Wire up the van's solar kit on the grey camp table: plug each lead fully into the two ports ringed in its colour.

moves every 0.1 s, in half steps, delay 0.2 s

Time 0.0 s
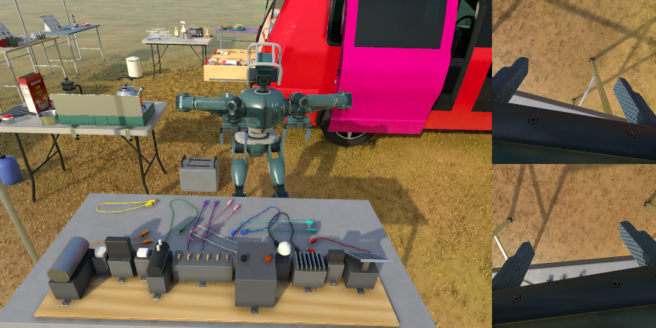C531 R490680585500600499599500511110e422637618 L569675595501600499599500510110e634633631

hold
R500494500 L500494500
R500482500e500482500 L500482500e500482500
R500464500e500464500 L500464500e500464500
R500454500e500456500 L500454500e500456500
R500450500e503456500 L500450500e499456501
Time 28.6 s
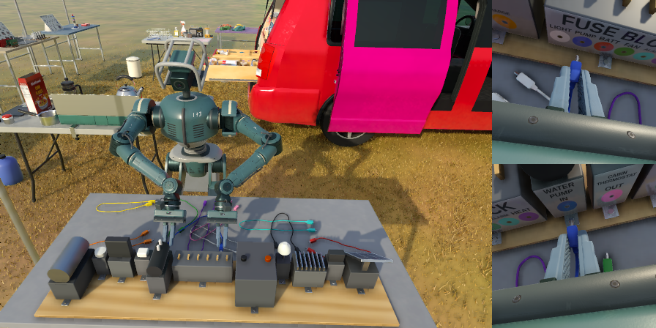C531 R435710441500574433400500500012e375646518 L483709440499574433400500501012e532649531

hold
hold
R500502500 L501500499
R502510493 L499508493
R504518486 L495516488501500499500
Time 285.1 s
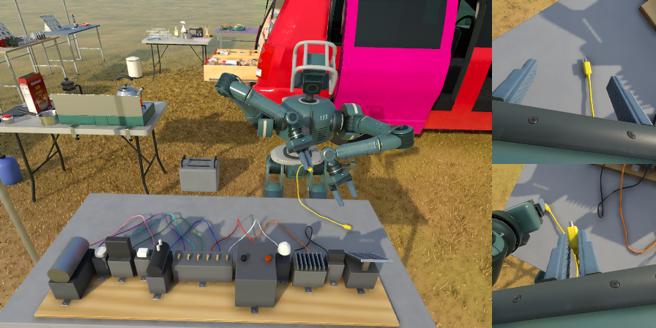C531 R570663506536577447418500443012e483593555 L615696497543577452425500434090e664633522

L502524469500486500460
L502536460499480499460
L502546458499476499460
L502552463500476500460
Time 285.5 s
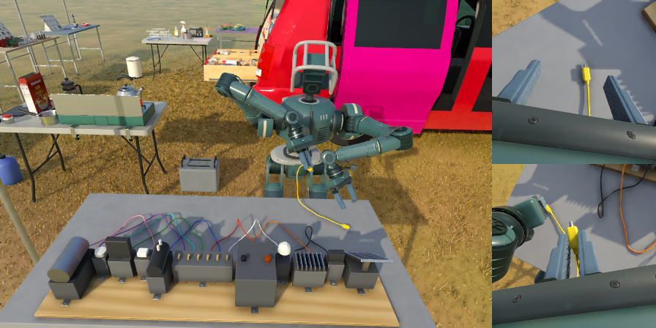C531 R570663506537577447418500443012e483593555 L615699493545577455429500430077e662634521

L501554472500478500468
L500552482499480501500
L499548487499482501500
L500542492500488500500
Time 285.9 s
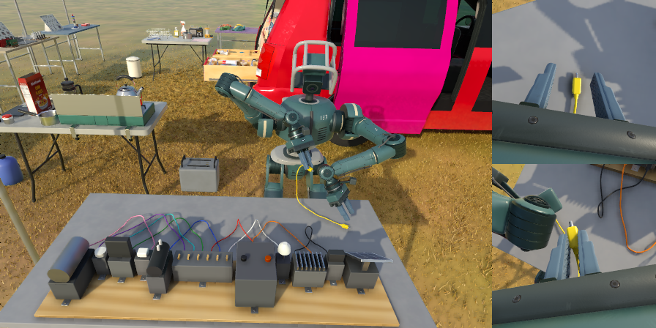C531 R570663506536577447418500443012e483593555 L616710485553577463443500418041e656642518

L500534497500494500500
L500526500
L500518500
L500508500
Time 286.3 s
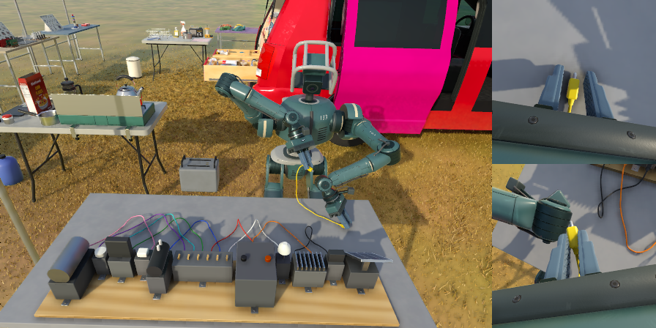C531 R570663506537577447418500443012e483593555 L616719483556577469451500413027e652649517

L500506500
hold
hold
L481506506
R500500497 L467506511501500501473
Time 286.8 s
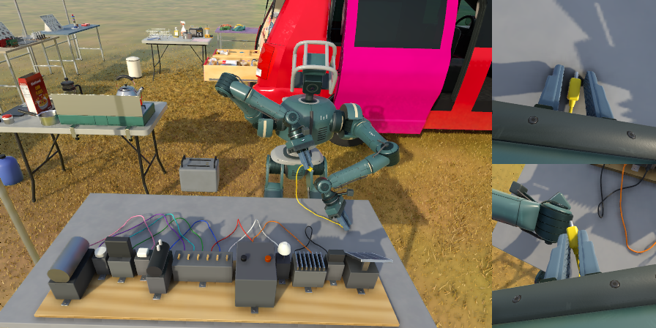C531 R570663506537577447418500443012e483593555 L616721483556576468452499413027e652650517

L467506511
L480506507503502503500
hold
hold
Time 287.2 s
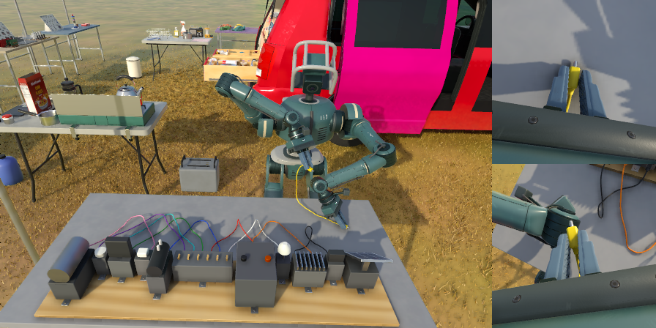C531 R570663506537577447418500443012e483593555 L612721484557576468452499412013e649651517

hold
R499500496 L494500505
R494498478500506500500 L493476504503506503500
R488496457500510500500e507498493 L496446501501510501500e511458501
R483496440500514500500e508500488 L499418496500518500500
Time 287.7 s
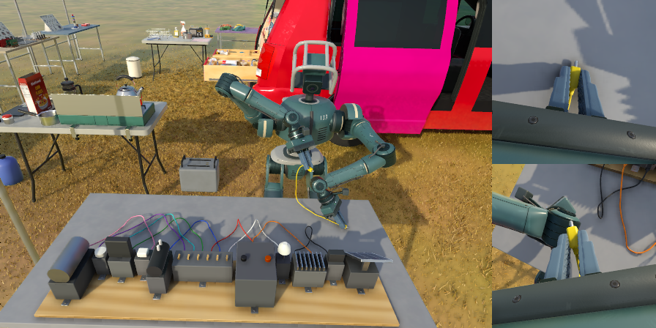C531 R570663505536577447417500444012e483593555 L611721485556576468451500413012e648651517

R478498428499516499500e508506482 L499404493499526499500
R474504421499518499500e511510476 L498398489500530497500
R474512418499518499500e507524466 L495396486501532499500
R474524421499520501500e505538458 L493394480500532500500
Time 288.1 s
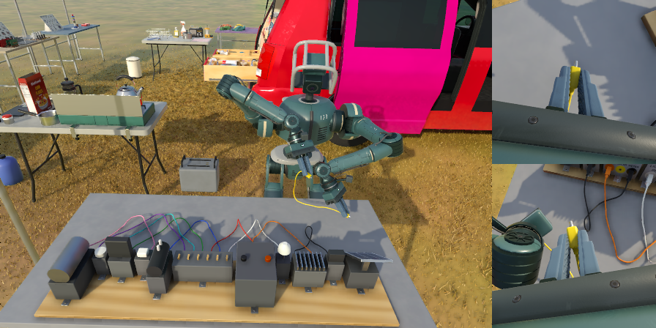C531 R566663491531576443412500453012e485594552 L610702484550576459438499422012e653639518

R476534422499520501500e511534458 L490396474499530499500
R480542427497518500500e514538455 L486400464499532499500
R484550431497518500500e514546453 L481412452499532501500
R488558436499520499500 L475452434499532501500
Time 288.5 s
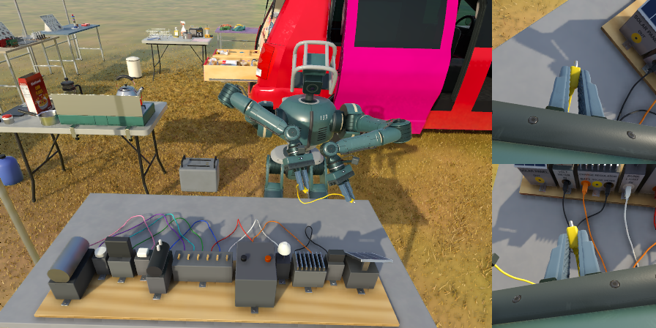C531 R562668475523576439406500465012e487601544 L609682480541576450423500437012e659626522

R492560440499520499500 L473496417499532499500
R494564443497518500500e531548456 L480540418499534499500
R496566445497518500500e525562456 L490572426497534500500
R498566448499518501500 L498588435499532501500
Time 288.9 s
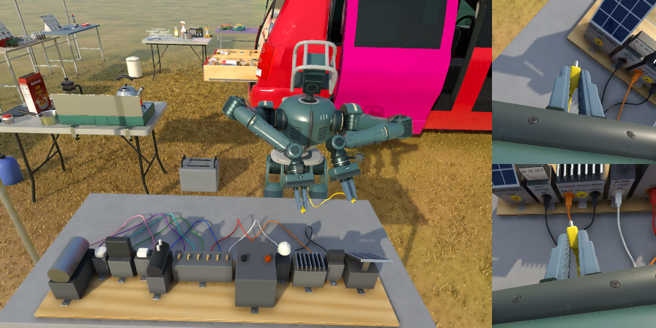C531 R559682459513575436402500480012e492610534 L603671464526576440408500460012e659622523

R500564449500518500500 L499594442499532501500
R501562456499516499500 L501592448497532500500
R501558462497514500500 L502588452497530500500
R500552467499510501500 L503580459500524500500
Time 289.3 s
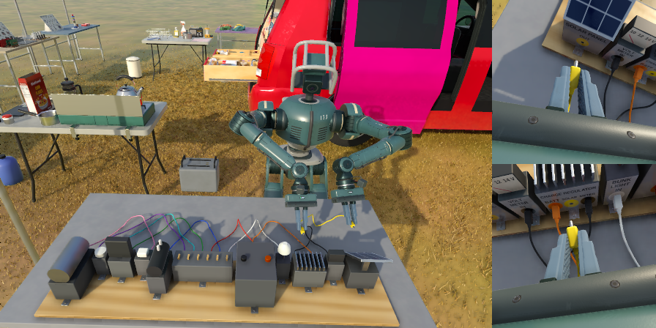C531 R559696447504575434400500494012e499622525 L602689449511575435401500484012e661633521

R501544472500508500500 L503570468500518500500e496538496
R501538477 L501558475500510500500e492526497
R499530484e506536492 L501544480
R499516493e494528497 L499524490
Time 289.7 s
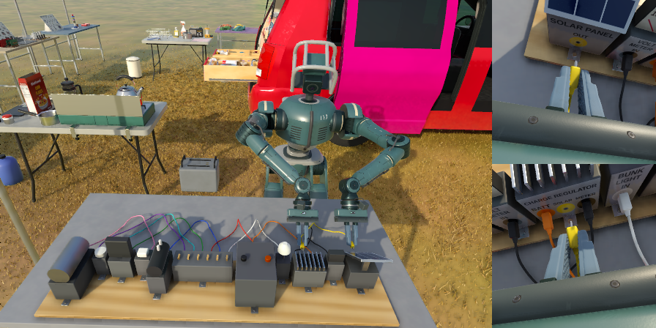C531 R559706441500575433400500501012e506632520 L603704441501575433400500499012e662643520

R497506497 L500510497
hold
hold
R500500500
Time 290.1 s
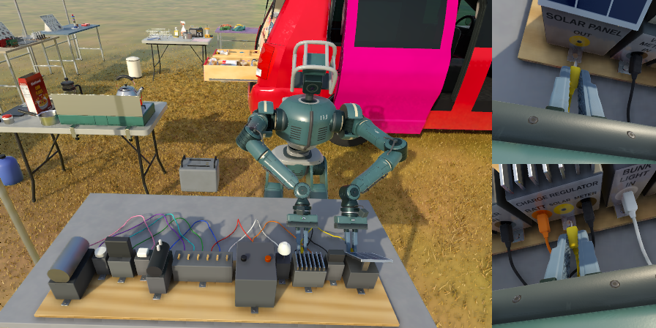C531 R559711439500574433400500501012e506637519 L603710438500575433400500500012e660646519

hold
R503504497 L499502496
R507512493 L499510487
R511514488 L500512479499502501500
R508510485499500501500 L498508477
R502504485 L500502482
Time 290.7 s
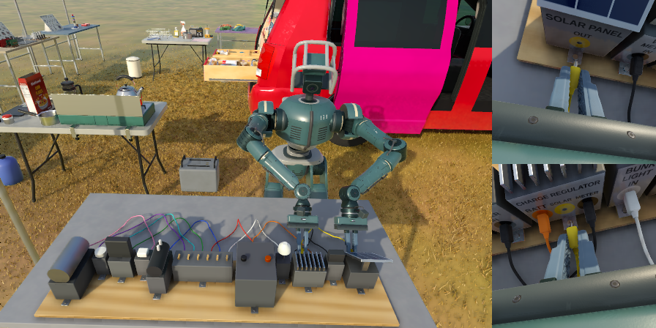C531 R560712438500575433400500501012e508638519 L603711437500575434400500500012e659647519

R499502487 L499500487
R501500489 L499500487
R501500489 L499500487
R499500487 L501500486
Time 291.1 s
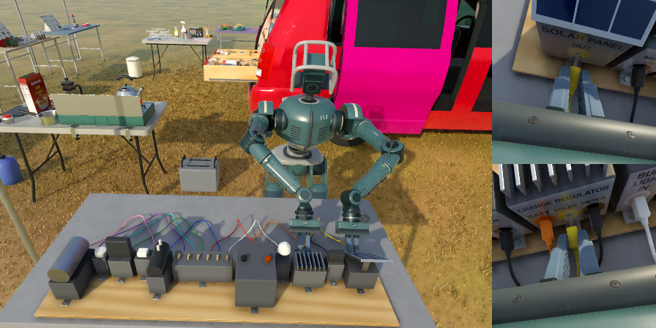C531 R561713435499574433400500501012e510640518 L603712433499574433400500501012e657649518

R501500486 L499500487
R499500484 L499498484
R500498482 L501498480
R498498477 L500498476
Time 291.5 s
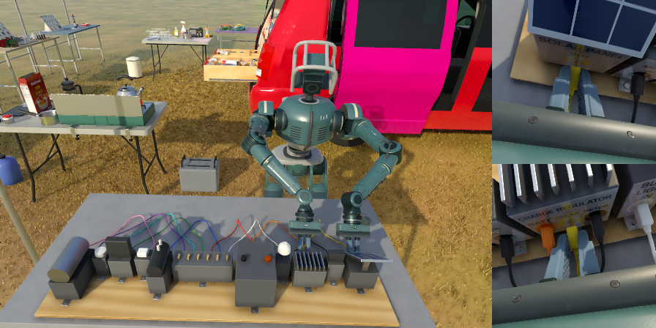C531 R561713432499574433400500501012e512642518 L603712430499575433400500501012e655650518

R498498474 L501500475
R499498472497498500500 L501500472
R500498473 L502500469
R499498472 L500500473
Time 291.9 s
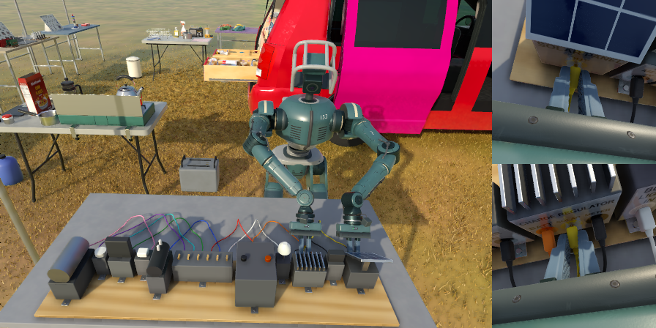C531 R561713431499575434400500501012e514643518 L603712429499576435400500501012e653650517

R499498469 L500500470
R497498467
hold
hold
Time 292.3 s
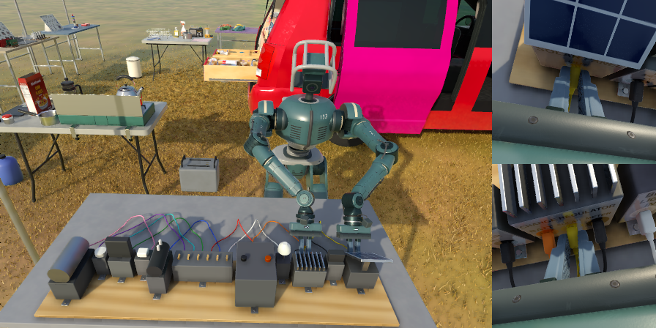C531 R561713431499576435400499500012e514644518 L603712428500576435400500501012e651651517

R498498486 L501500489
R499500501 L501502501
R498500504 L501502504
R500500503497502500500
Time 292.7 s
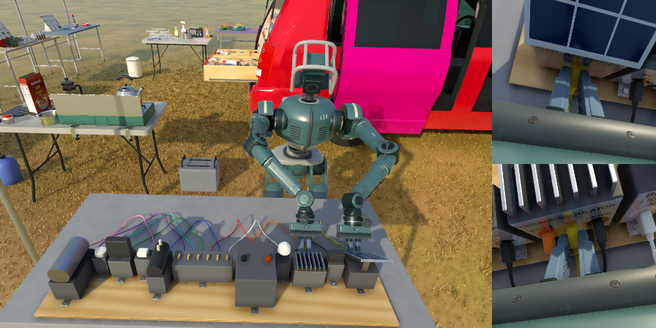C531 R561713431500575434400499500012e514643517 L603712428499575434400500501012e652650517

hold
hold
R500498503500500500510 L500502503500500500510
R500498503500500500508 L501502504500500500508
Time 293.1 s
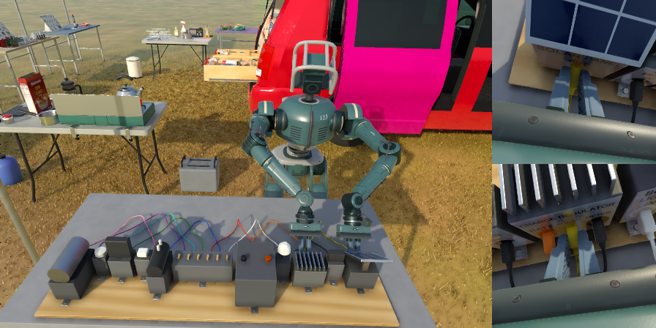C531 R561713431500574433400500500012e513643517 L603712428499574433400499501012e654650517

hold
L500498500
R499498501 L499496501
R499480511 L498478513
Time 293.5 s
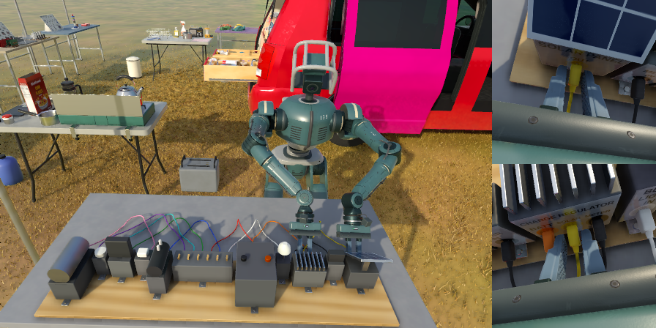C531 R561713431500574433400500500020e512642518 L603712429499574433400499501020e654650518

R502460526 L500460527
R504448543 L501448543
R501446555501500501540 L500446557501500499540
R500446565503500500500e465446518 L501448567503500500500
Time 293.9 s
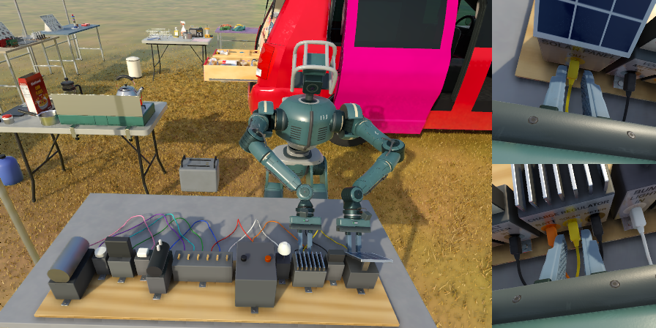C531 R561707435500574433400500500020e510639518 L603706433499574433400499501020e657647518

R501448572e468446521 L500452575503500500500
R502454574503500500500 L499454576503500500500e536460519
R502458571 L499458574504500499500e529464517
R501460564503500500500 L499462568e522468515
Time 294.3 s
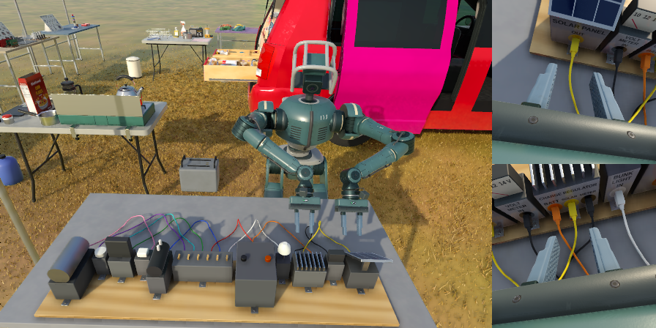C531 R561696450500575434400500500044e502627522 L603695449499575434400500501048e666639522

R501466555 L500470559503498500500
R501482543503500500500 L501486545
R500498530 L500502530503500500500
L499506514
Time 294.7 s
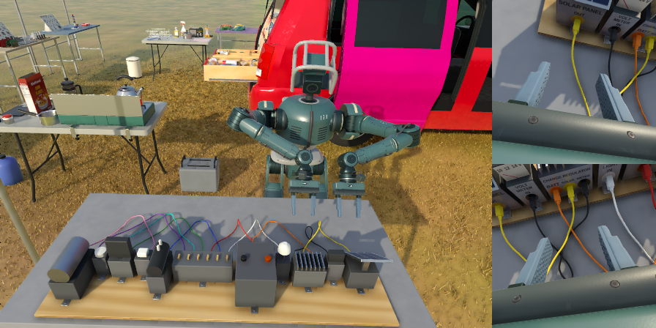C531 R561688463500576435400500500060e497619527 L603687463499576435400500501060e672632525

R501502504
hold
hold
hold
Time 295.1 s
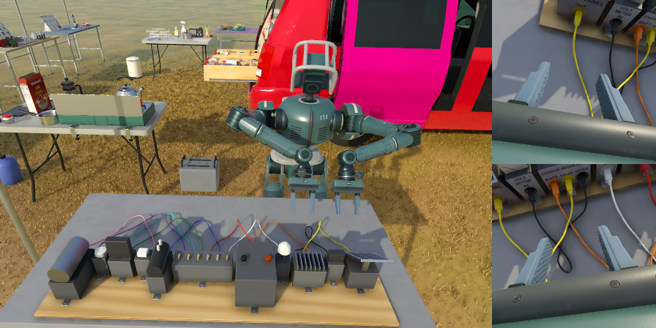C531 R561688466500576435400500500060e495618528 L603688466499577436400500501060e673632526

hold
hold
hold
hold
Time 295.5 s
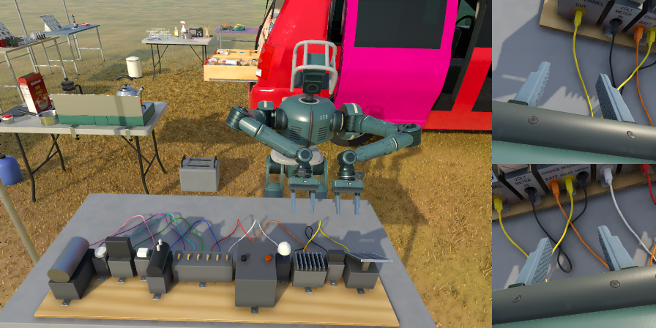C531 R561688466500576435400500500060e496618528 L603688466499577436400500501060e673632526

hold
hold
hold
hold
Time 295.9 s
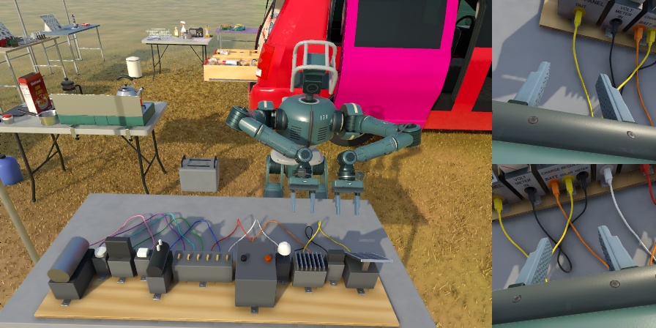C531 R561688466500576435400500500060e496618528 L603688465499577436400500501060e673632526

done
